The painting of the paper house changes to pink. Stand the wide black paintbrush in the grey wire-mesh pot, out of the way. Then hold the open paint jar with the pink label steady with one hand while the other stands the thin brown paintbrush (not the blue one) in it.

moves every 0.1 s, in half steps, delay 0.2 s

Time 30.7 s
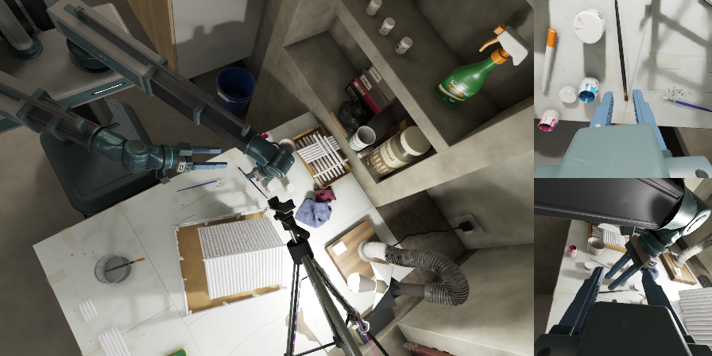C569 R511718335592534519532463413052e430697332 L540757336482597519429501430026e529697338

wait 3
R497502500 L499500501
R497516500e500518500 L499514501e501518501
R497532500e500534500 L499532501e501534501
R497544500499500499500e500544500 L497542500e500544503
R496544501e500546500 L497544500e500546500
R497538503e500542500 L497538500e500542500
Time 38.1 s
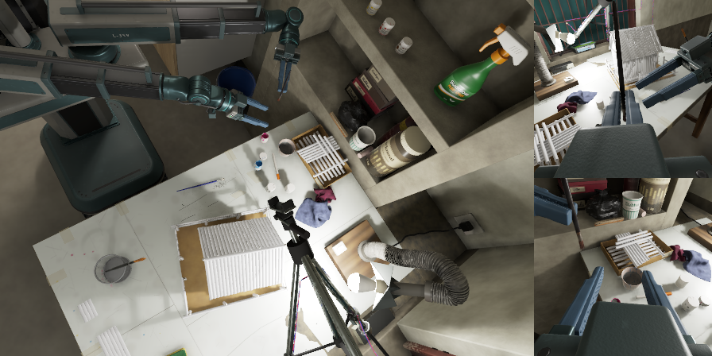C569 R546722377589545502502500400052e465694374 L556708392491522403400500509006e537694447

R500542500e504540501 L497542500e501540501
R500552500e507544501 L497552500e501544499
R497552500e504544501 L499552501e501544499
R497548500e501544501 L499548499e503544500
R497546500e501544501 L497546500e501544499
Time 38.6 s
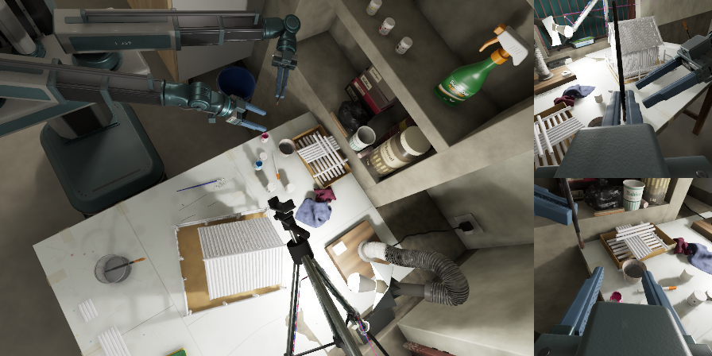C569 R546732377589546502502500400052e465703374 L556718392491523403400500509006e537703447

R497546500e503544500 L497546500e500544500
R497546500e501544501 L497544500e501544501
R499546499e503544500 L499544499e503544500
R499546499e503544500 L500544500e503544500
R499542499e501544501 L499542501e501544501
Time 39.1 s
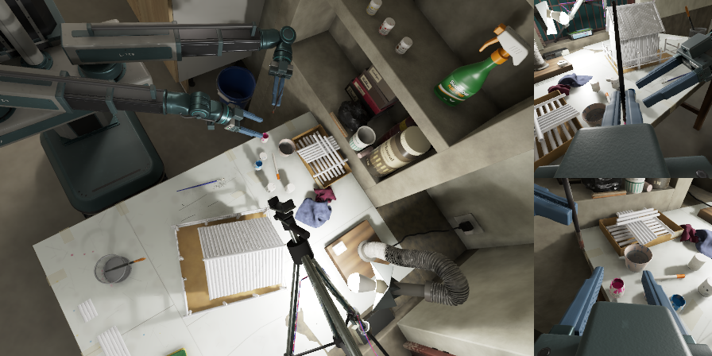C569 R546746377588547502502500400052e465718374 L556732392491524403400500509006e537718447

R499534501e499544501 L497534500e500544503
R499520501e499532501 L497520500e501532501
R497506500e499512501 Le501512501
hold
hold
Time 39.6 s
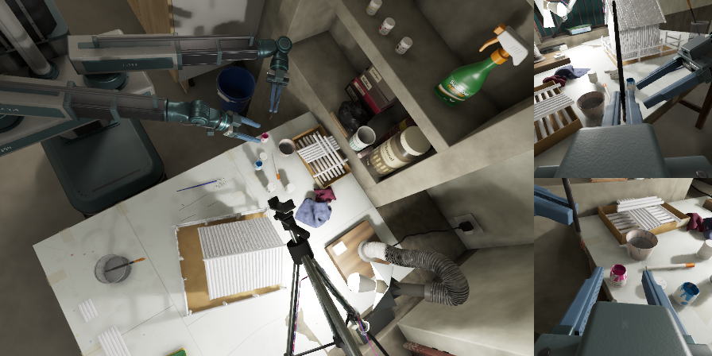C569 R546755377589545502502500400052e465727374 L557741392491522403400500509006e537727447

hold
R514506503501500504500
R530518507500500511500
R537530508500500517500
R534536508500500520500
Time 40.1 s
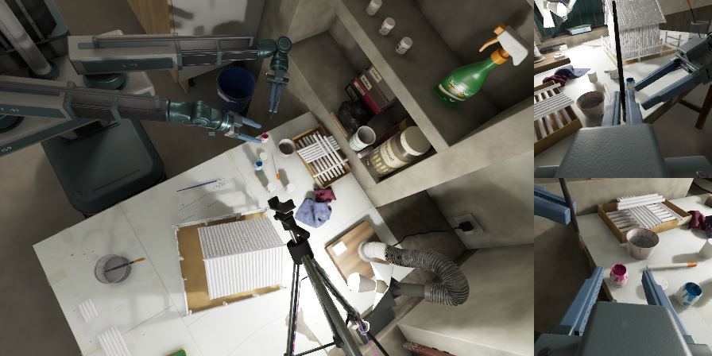C569 R549757377587549502502500400052e469727375 L557741392491522403400500509006e537727447

R520532505500500520500
R506526503499502516500
R497520500499502513500
R497514500499500510500
R499506499 L499496499
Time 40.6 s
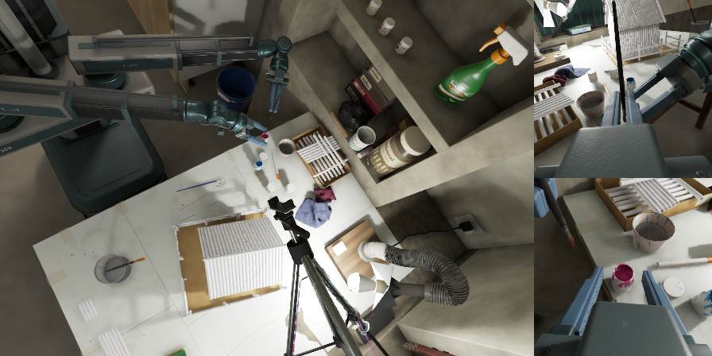C569 R554766379578562501501500400052e480727376 L557741392491522403400500509006e537727447

R499500499501500501500
hold
hold
R499496501500500500474
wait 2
R499496499
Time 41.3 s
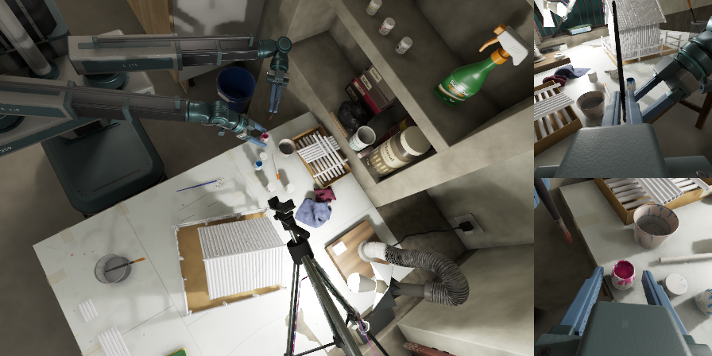C569 R554767379577564501502500400052e481727376 L557741392491522403400500509006e537727447

hold
R499496499500500500494
hold
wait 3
L493498482
L485500463503500500500
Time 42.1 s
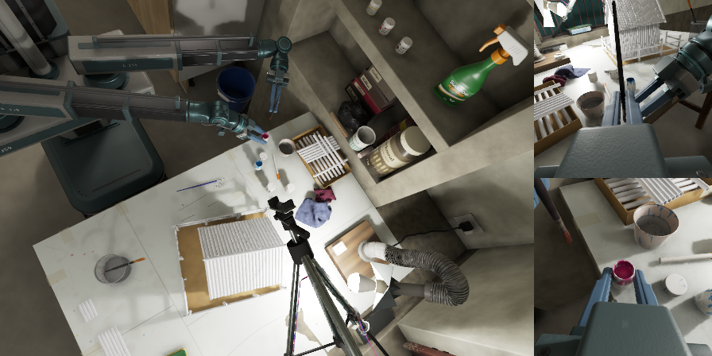C569 R554767379577564501502500400029e481727376 L557741392491522403400500509006e537727447

L482504449
L481504448503500500500
L485506455504500499500
L488508469506500500500
L494504483
